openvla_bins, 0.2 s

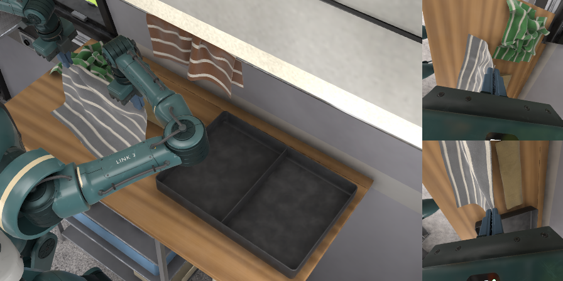R -188 -97 1503, 11 52 85, 61 -71 35, 1. L -400 -219 1601, 11 51 85, 60 -72 35, 2. Base. Camera 1290, 0 -63 -78

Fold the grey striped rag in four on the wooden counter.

131 130 138 130 130 126 2 131 129 138 130 130 126 0 128 128 128
